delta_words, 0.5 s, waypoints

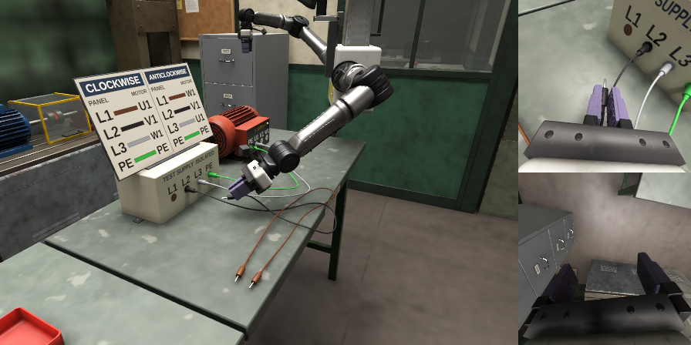R -68 121 1935, 0 100 0, -12 0 -99, 94. L -71 439 834, -81 55 -22, -26 0 97, 12. Camera 1374, 0 41 91, 100 0 0

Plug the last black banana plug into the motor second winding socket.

R up 9 tipaway 0 L right 45 up 26 away 145 cw 9 close 12
